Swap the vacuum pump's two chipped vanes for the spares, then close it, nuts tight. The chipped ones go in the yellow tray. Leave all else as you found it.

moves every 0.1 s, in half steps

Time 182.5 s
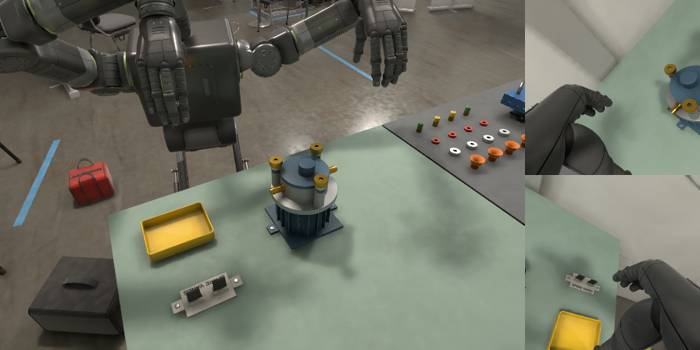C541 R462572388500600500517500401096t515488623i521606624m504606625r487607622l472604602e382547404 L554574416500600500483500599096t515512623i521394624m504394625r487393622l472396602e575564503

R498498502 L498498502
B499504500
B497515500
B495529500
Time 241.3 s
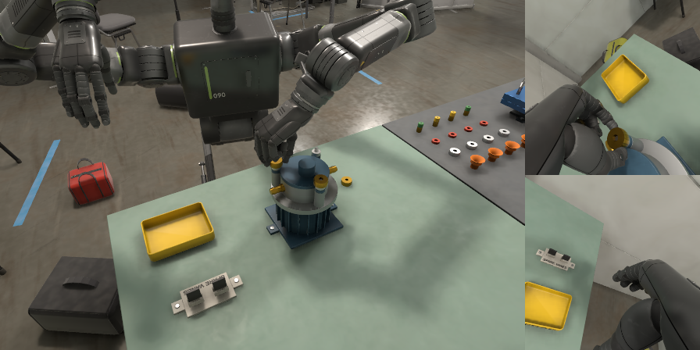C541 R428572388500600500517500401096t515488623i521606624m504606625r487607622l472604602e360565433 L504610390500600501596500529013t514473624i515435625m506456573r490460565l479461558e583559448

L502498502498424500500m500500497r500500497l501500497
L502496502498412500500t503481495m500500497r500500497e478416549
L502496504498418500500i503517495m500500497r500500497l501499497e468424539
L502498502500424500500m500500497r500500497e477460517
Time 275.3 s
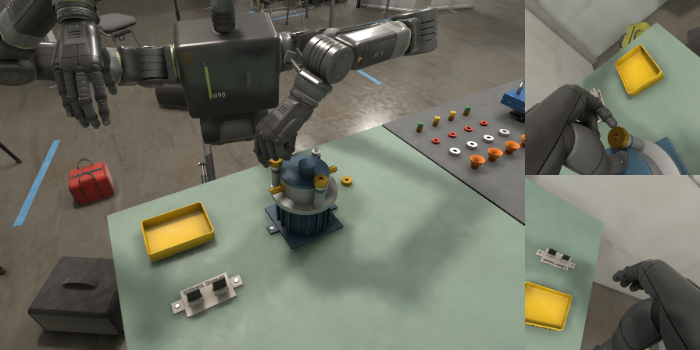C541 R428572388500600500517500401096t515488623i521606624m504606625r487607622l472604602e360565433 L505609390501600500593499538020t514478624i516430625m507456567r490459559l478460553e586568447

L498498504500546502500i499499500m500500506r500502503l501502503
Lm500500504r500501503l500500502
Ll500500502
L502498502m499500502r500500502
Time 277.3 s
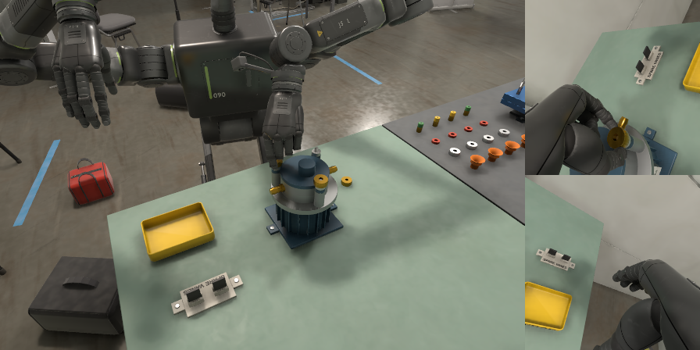C541 R428572388500600500517500401096t515488623i521606624m504606625r487607622l472604602e360565433 L505610390500600500520500598012t514473624i516435625m507456564r490459557l478459552e579550452

Li501509498m500499499r500499499
L500496502500504500500t501494499i500504499
L500496502500512500500t499500500i500499500m500500501r500500501l500500501
L500498502500536500500t499501500i500499500r500501501
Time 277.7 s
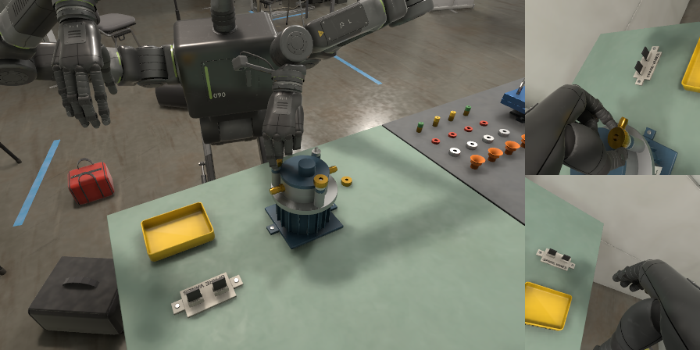C541 R428572388500600500517500401096t515488623i521606624m504606625r487607622l472604602e360565433 L505609390500600500523500597014t514474624i515434625m507456564r491459557l478459552e580551452

L500498502500566500500t499501500i500498500
L502498502500586500500t500502500i500498500e540564496
L502498502500594502500i500498500
L502500500500596502500i500499500
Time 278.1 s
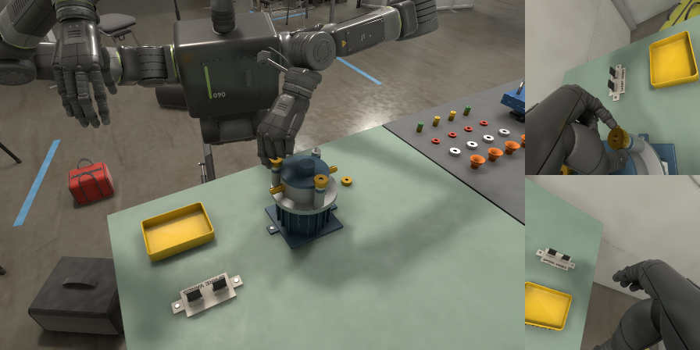C541 R428572388500600500517500401096t515488623i521606624m504606625r487607622l472604602e360565433 L504609390501600500568500574017t514476625i515431625m507456564r491459558l478459552e586561451

L502498500500600500500t500501500i500499500m500501504r500500502l501502502e501568462
L500498502500598500500t501501500i500498500m500500506r500500506l500501504
L500498504500570502500m500500506e483532467
L500498504500534502500m500500505r500501503l500500503
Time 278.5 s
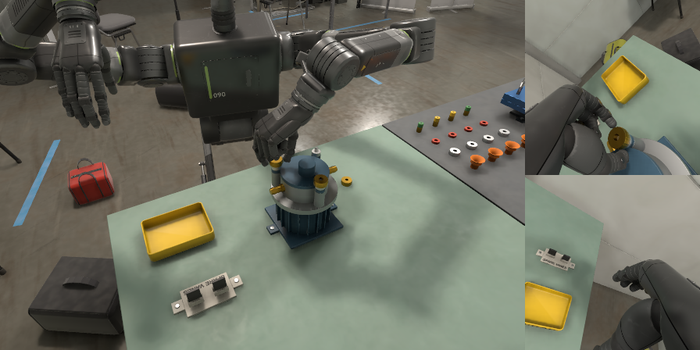C541 R428572388500600500517500401096t515488623i521606624m504606625r487607622l472604602e360565433 L504609390500600500598500521019t514477625i515429625m507457570r491460563l478460556e585571444

L502498502m499500504r499500502
Lr499500503l501501503
Lr500500502
L500500502500498500500t501494500i500504500
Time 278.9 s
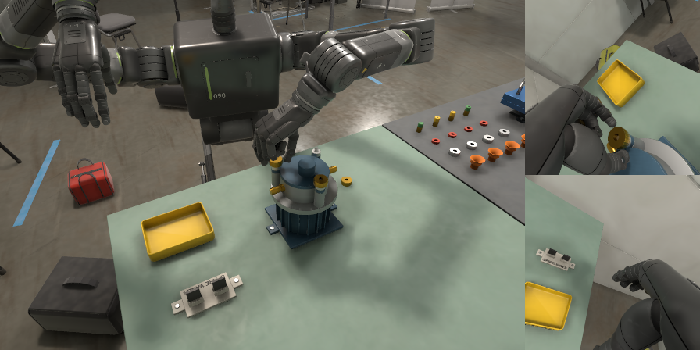C541 R428572388500600500517500401096t515488623i521606624m504606625r487607622l472604602e360565433 L505609390500600500598500518019t515477625i515429625m506457573r490460566l479461559e584571444

L500498502500496500500t500489500i500510500
L500498504500492500500t500495500i500511500e502484508
L500498504498490500500t500497499i500500499e502484508
L500498504498472498500t501493497i501503498m500500499r500499498l500500499
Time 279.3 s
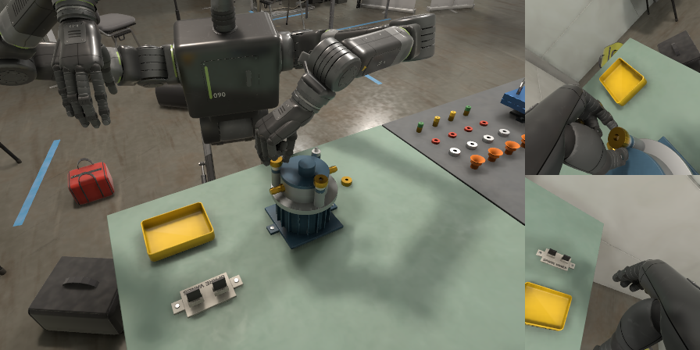C541 R428572388500600500517500401096t515488623i521606624m504606625r487607622l472604602e360564433 L504609390500600500598500522014t514474625i515434626m506457574r490460566l479461559e585569445

L502500502500440500500t502488496i502507497m501500497r500500497l500500497
L502496502500416500500l501500497
L500496502500408500500t502489498i500508498m500500497r500500497e495430538
L498496502500406500500i500509498m500500497r500500497l501499498
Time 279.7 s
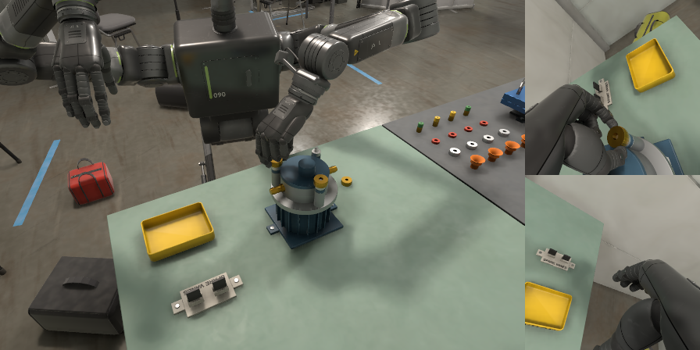C541 R428572388500600500517500401096t515488623i521606624m504606625r487607622l472604602e360565433 L505610390501600500576499565012t514472624i516434625m507457570r490460562l479461556e586559452

L498496502498406500500m500500497l500500498e461422521
L498496502498406500500t503489497m500500497r500500497l500500498e460448500
L500496502500424500500m500500497l500500498e473490479
L500496500500456500500m500500497r500499497l500499498
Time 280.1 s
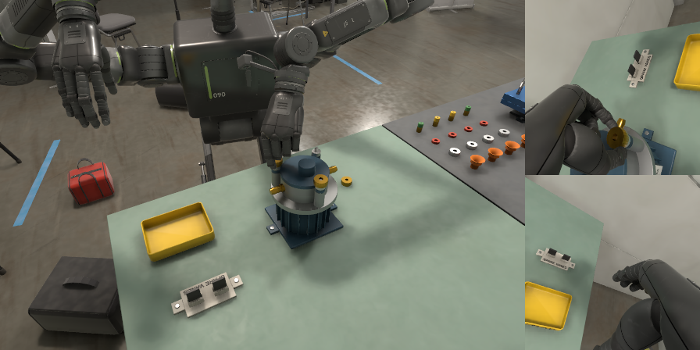C541 R428572388500600500517500401096t515488623i521606624m504606625r487607622l472604602e360565433 L505609390500600500531500595012t514472624i515434625m507457567r491460559l479461554e579549453

hold
Li501508498m500499498r499499498l500499498
hold
L500496502500502500500t502491498i500506499r500499499
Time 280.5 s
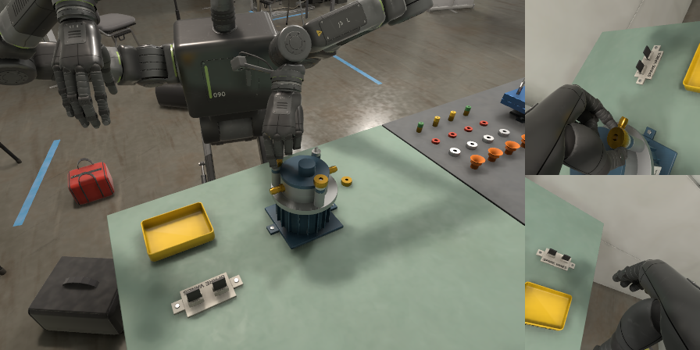C541 R428572388500600500517500401096t515488623i521606624m504606625r487607622l472604602e360565433 L505609390500600500520500598013t514473624i515435625m507456564r490459557l478459551e579549452

L500496502500508500500t501497500i500502500r501500500l500500501
L500496502500520500500t500501500i500499500m500501501r501500501
L500498502500548500500t500501500e530538501
L500498502500574502500t500502500i500498500
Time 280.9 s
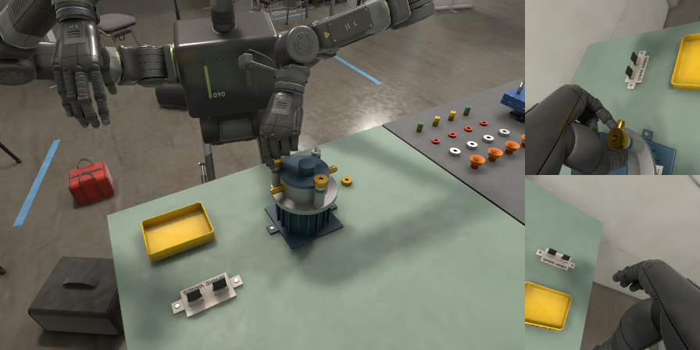C541 R428572388500600500517500401096t515488623i521606624m504606625r487607622l472604602e360565433 L504609390501600500541500591015t514475625i515433625m507457564r491459557l478459552e581552452

L502500502500590502500t500502500i500498500
L504498500500594500500e527570483
L502498502500598500500t500502500m500500501r499501501l500501501
L502498502500602500500i500499500m500500505r499500503l501502503
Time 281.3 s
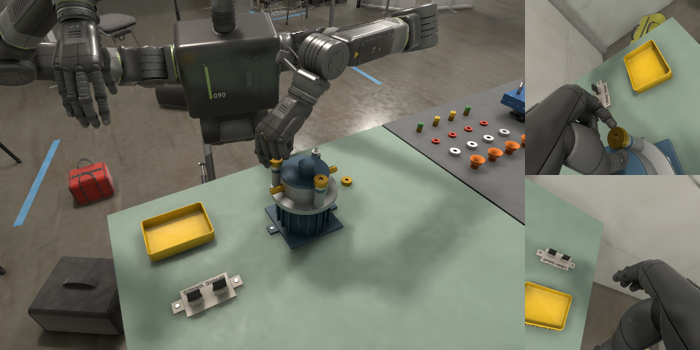C541 R428572388500600500517500401096t515488623i521606624m504606625r487607622l472604602e360565433 L505609390500600500587499549018t514477624i515431625m507457565r491459558l478460553e587566449

L500498502500590502500t501501500i500498500m500500506r499501504l501502503
L500498502500556502500m500500506l500500505
Lm500500505r500500502
Lm500500502r500500502
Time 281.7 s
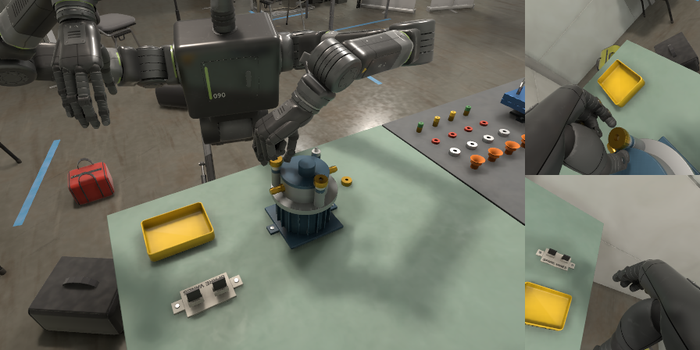C541 R428572388500600500517500401096t515488623i521606624m504606625r487607622l472604602e360565433 L504609390500600500598500518020t515478624i515429625m507457573r490460562l478461558e584572444

Lm499499502r500500502l501500502
Lt500498500i500501500r500500504
L500500502500498500500t500492500i500506500r500500503e498490502
L500500502500496500500t500489500i500511500m500500501e500484506
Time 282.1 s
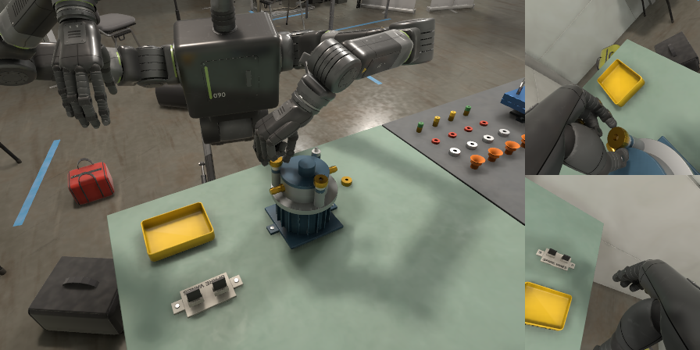C541 R428572388500600500517500401096t515488623i521606624m504606625r487607622l472604602e360565433 L504609390500600500598500519015t515474625i515432625m506456574r490460566l479461560e584571444

L500498502498492500500t500498500i500504500
L500498502498486500500t501496498i501501499m500500499r500500499l500500499
L500498502500460500500t501491497i501505498m500500497r500500497l500500497
L502498502500428500500t501488497i501507498
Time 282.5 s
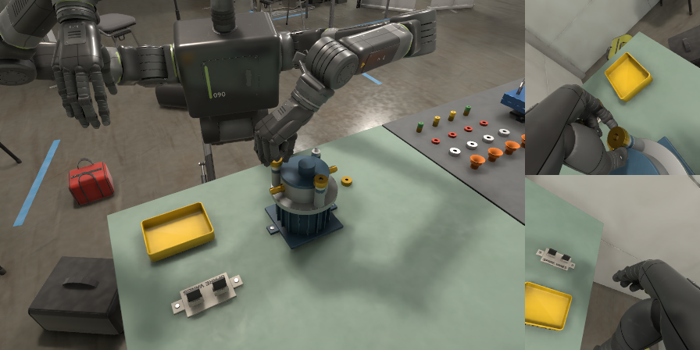C541 R428572388500600500517500401096t515488623i521606624m504606625r487607622l472604602e360565433 L505610390500600500593500537013t514473624i516434625m506456572r490460564l479461558e585568446

L500496504500410500500m500500497r500500497l501500497e504436542
L500496504498408500500t503488498i501509498m500500497r500500497
L498496502500408500500m500500497r500500497l501499498
L498496502500404500500m500500497r500500497l500500498e455422516
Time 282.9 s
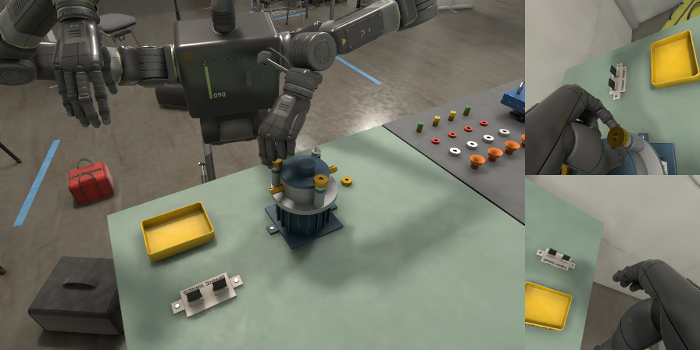C541 R428572388500600500517500401096t515488623i521606624m504606625r487607622l472604602e360565433 L505609390500600500553499584012t514472624i516434625m506456569r490460561l479460555e584554454

L498498502500408500500m500500497r500500497l500500498e462468487
L498496502498436500500e481504475
Lt504489497m500500497r500499498l500499498
hold
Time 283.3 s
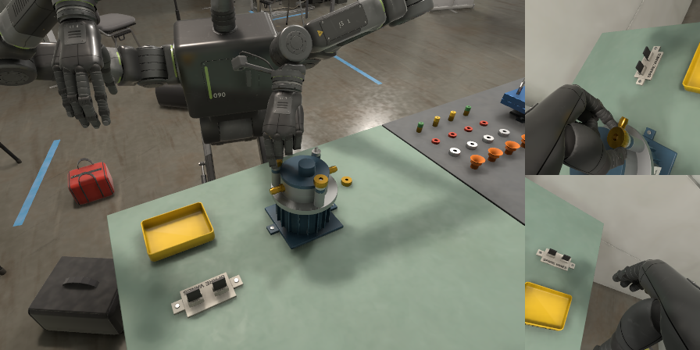C541 R428572388500600500517500401096t515488623i521606624m504606625r487607622l472604602e360565433 L505609390500600500520500598012t513472625i516434625m506456566r490460558l479460553e579550452

hold
Lm500499498r499499499l500499499
L498498502500504500500t502493499i500505499m500499499r500499499
L498496502500510500500t500499500i500501500m500500501r500500501l500501500
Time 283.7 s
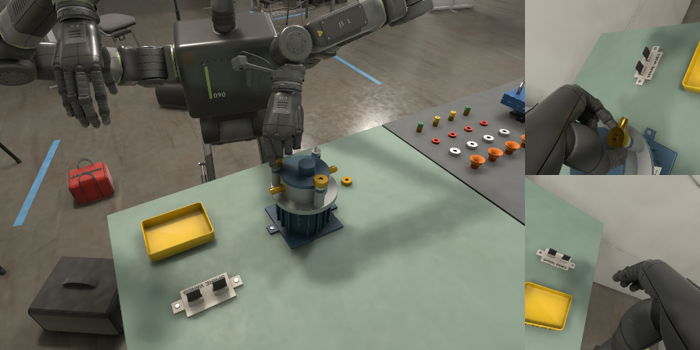C541 R428572388500600500517500401096t515488623i521606624m504606625r487607622l472604602e360565433 L505609390500600499521501598013t513473625i515434625m506455563r490459557l478459551e579550452

L498496502500530500500t500501500i500499500r500501501l500501501
L500498502502560500500t500501500i500499500
L502500500502584500500t500502500i500498500e540562496
L504498500500592500500t500502500i500498500
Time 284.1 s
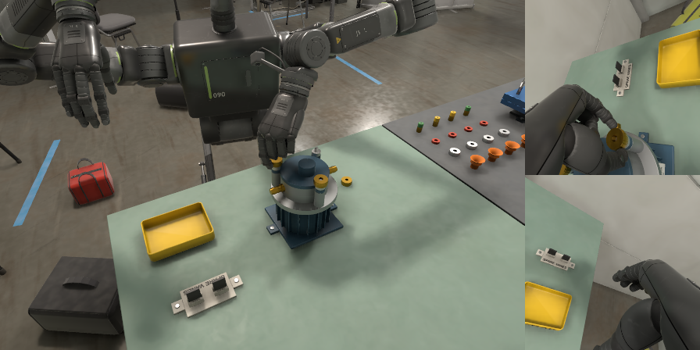C541 R428572388500600500517500401096t515488623i521606624m504606625r487607622l472604602e360565433 L504609390501600500559499580017t513476625i515432625m506456565r490460558l478460552e584557452

L502498500500596502500t500503500i500497500e521576475
L502498502500600500500i500499500m500501501r500500501l501500501
L502500502500600500500t501502500i500499500m500501505r500500502l501501504
L500498502498576502500m500500506r500499505
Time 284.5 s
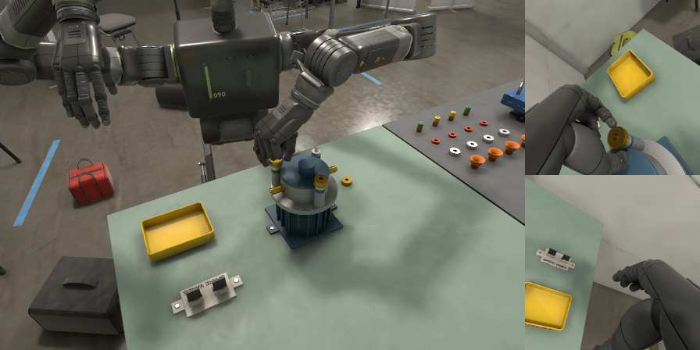C541 R428572388500600500517500401096t515488623i521606624m504606625r487607622l472604602e360565433 L505609390501600500596499527020t514478625i515430625m506457568r490460560l479460555e586569446

L498498502500540502500i500499500m500500506r500500504
Lt501500500m500500505r500500504l500500502
Lm500500502r500501503l500500502
Lm500499502r500500502
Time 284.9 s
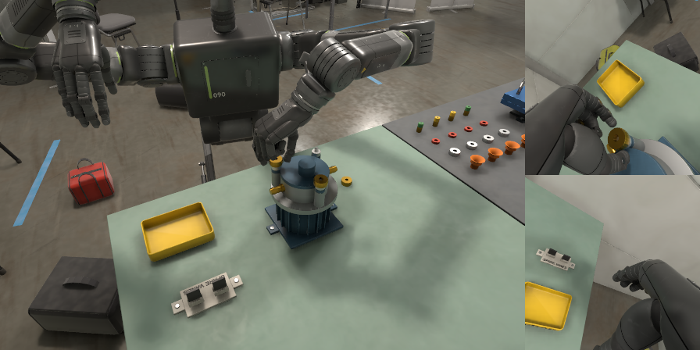C541 R428572388500600500517500401096t515488623i521606624m504606625r487607622l472604602e360565433 L504609390500600500598500518020t515478625i515429625m506457573r490460565l479461558e584572444

Lt500495500i499504500r500500502l500500502
L502498502500496500500t500489500i500509500e502488506
L502498502500492500500t500497499i500502499e502484508
L502498504498490500500t501494498i501505498m500500499r500500499l501500499e506484510
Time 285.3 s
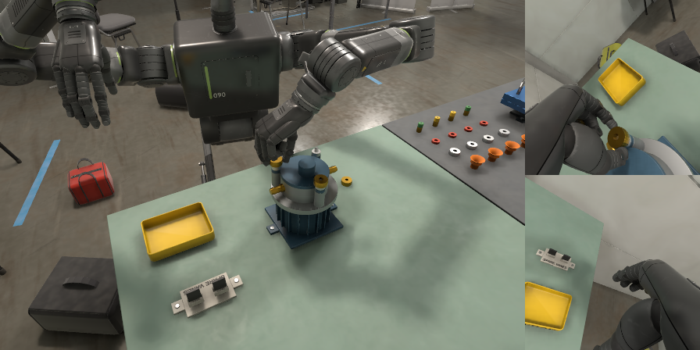C541 R428572388500600500517500401096t515488623i521606624m504606625r487607622l472604602e360565433 L505609390500600500598500521015t515474625i515433625m506456574r490460566l478461559e584570444

L500498502500478500500t501490497i501509497m500500497r500500497l501500497
L500498502500448500500t501489497
L500496502500418500500m500500497r500500497l501500497
L502496504498406500500i501508498m500500497r500500497e498430542
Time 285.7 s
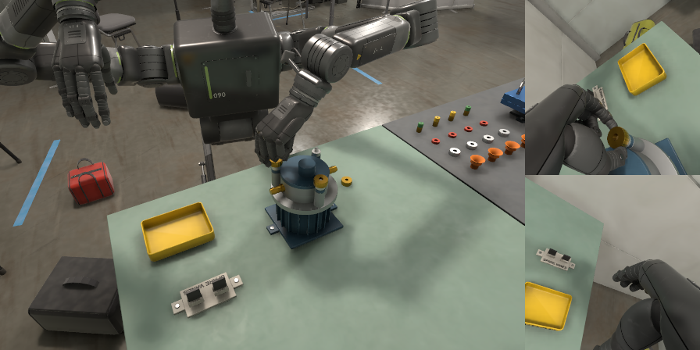C541 R428572388500600500517500401096t515488623i521606624m504606625r487607622l472604602e360565433 L505609390500600500582499557013t514473624i515434625m506456570r490460562l479461556e586563449

L500496504498406500500m500500497r500500497l500500498
L500496502500408500500t502490498m500500497r500500497l500500498
L500496502500406500500e456438504
L500496502500416500500t503490498m500500497r500499497l500499498e471484481
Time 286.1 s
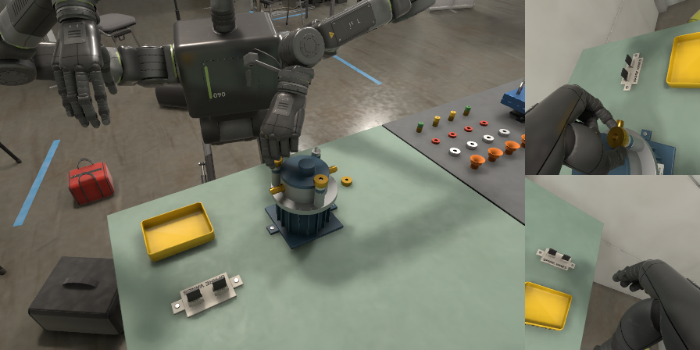C541 R428572388500600500517500401096t515488623i521606624m504606625r487607622l472604602e360565433 L505609390500600501541499591012t514472624i516434625m507456567r491460559l479461554e581549455

L500496502498450500500
L500498500m500500497l500499498
L500496502500496500500r499499499l500499499
hold
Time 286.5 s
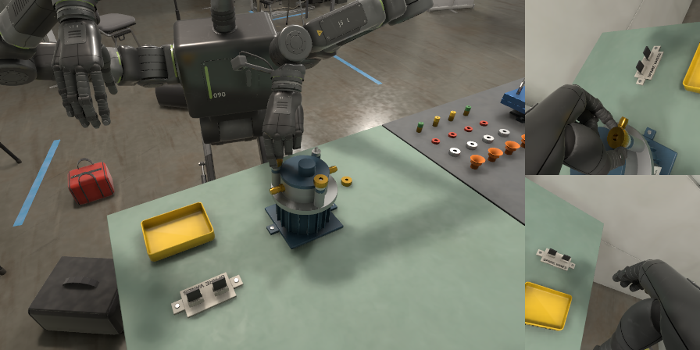C541 R428572388500600500517500401096t515488623i521606624m504606625r487607622l472604602e360565433 L505609390500600500519500598013t514473624i515434625m507456564r490459557l479459551e579549452

Lm500499499r499499499l500499499
hold
hold
L500498502500508500500t502494499i500505499r500499500
L500498502500520500500t500499500i500501500r500500501
